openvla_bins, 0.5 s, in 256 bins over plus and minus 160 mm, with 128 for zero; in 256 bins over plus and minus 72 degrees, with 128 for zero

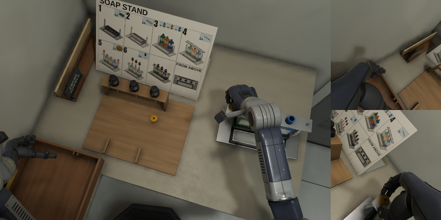R 221 -12 995, 2 36 93, -14 -92 36, 28, tips 14 25 124, 24 68 125, 6 68 125, -10 41 62, -21 39 56. L -367 110 897, 60 -2 80, 75 36 -56, 96, tips 15 12 123, 21 -106 124, 4 -106 125, -13 -107 122, -28 -104 102. Base. Camera 1072, -1 -35 -94

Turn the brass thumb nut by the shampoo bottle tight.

128 128 128 128 104 66 56 129 131 128 128 125 128 128 125 128 128 127 131 128 128 131 128 128 128 128 128 128 255 128 128 128 128 128 128 128 128 128 128 128 128 128 128 128 128 128 128
